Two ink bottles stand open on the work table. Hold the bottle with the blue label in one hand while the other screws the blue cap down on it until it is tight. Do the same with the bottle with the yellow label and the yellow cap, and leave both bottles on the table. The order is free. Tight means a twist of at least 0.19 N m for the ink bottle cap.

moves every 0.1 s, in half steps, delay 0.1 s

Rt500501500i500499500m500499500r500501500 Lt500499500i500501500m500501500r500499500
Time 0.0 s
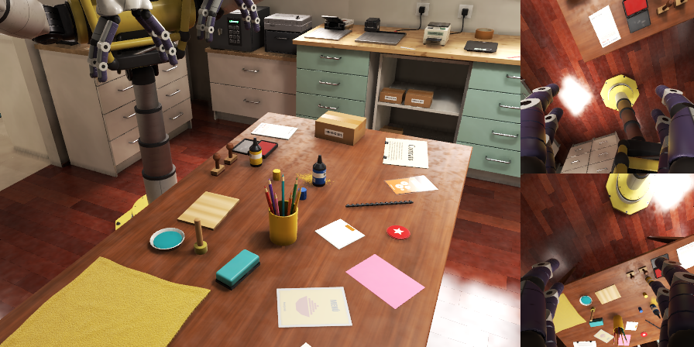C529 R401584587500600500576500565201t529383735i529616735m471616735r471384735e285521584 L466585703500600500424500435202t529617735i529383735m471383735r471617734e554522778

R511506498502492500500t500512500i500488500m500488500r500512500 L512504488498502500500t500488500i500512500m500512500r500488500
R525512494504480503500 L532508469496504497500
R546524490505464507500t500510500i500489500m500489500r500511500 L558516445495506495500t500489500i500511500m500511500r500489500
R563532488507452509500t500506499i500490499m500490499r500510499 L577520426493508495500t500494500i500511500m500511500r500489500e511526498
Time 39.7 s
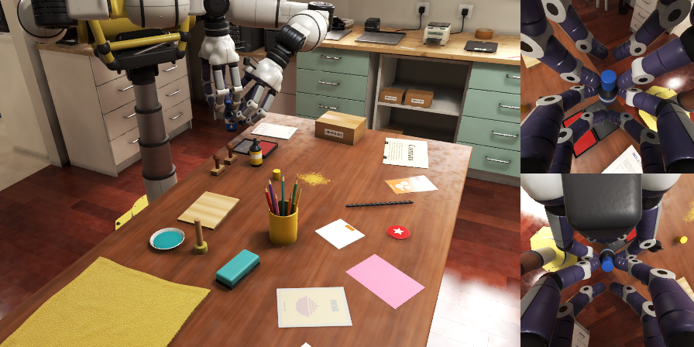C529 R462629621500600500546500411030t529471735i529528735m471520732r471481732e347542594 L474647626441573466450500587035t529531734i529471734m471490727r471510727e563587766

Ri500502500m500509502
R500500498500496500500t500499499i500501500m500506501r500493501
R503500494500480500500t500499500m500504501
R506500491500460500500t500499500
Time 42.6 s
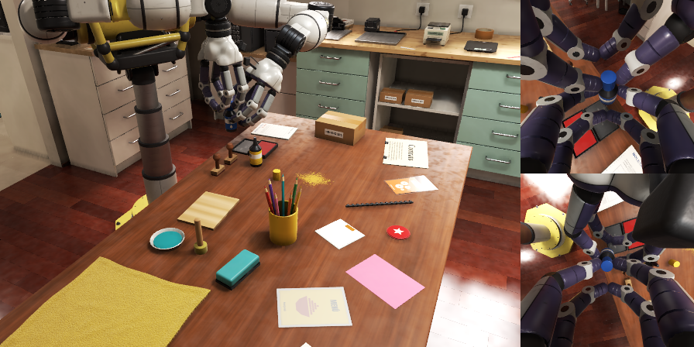C529 R463630619500600499563499423019t529477734i529523734m471512731r471490730e348543594 L474647626441573466450500587035t529531734i529471734m471490727r471510727e563587766

R491500515502564500500t500508497i500489496m500499499r500501500
R494500513502564500500t500507497i500490497m500500499r500499500
R495500515502564500500m500501500e499480506
R497498518502564500500i500491497r500499500
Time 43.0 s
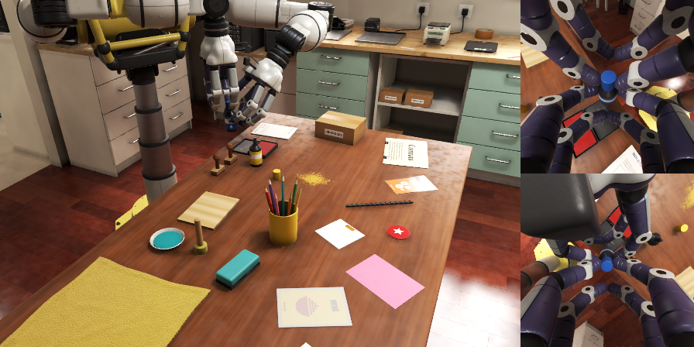C529 R462630622500600499526499403020t529477734i529523734m471512730r471488731e347541594 L474647626441573466450500587035t529531734i529471734m471490727r471510727e563587766

R497498518502564500500i500488496m500499500r500501500
R501500516500564500500t501509497i500486495m500497499r500503499
R503500517500562500500m500496499r500504499
R504500515502554500500
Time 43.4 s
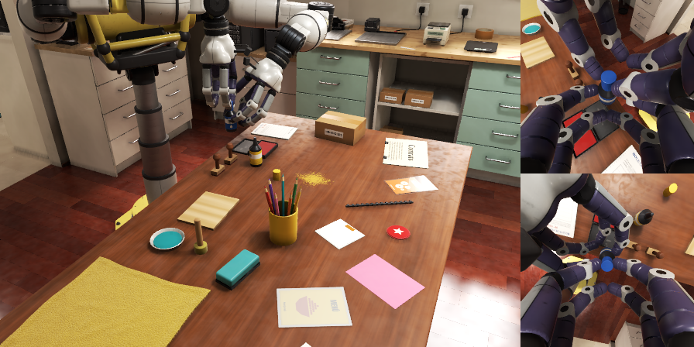C529 R462630625500600499474499403020t530478734i529523734m471512730r471489730e348536596 L474647627441573466450500587035t529531734i529471734m471490727r471510727e563587766

R502500511502540500500t500506497i500490496m500498499r500502499
R501500504500520498500t500502499i500496499m500500499r500501500
R502500502500506498500t500499500i500501500m500502500r500499500
Rt500497500i500503500m500504500r500496500
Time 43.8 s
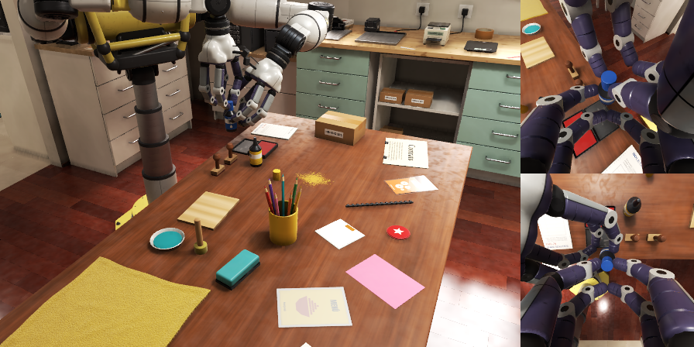C529 R462630627500600499456500410021t530477734i529524734m471513730r471489731e348535597 L474647627441573466450500587035t529531734i529471734m471490727r471510727e563587766

Rt500495500i500505500m500505500r500494500
Rt500494500i500506500m500511502r500487502
Rt500496500i500505500m500512503r500487503
Ri500501500m500510503r500489503
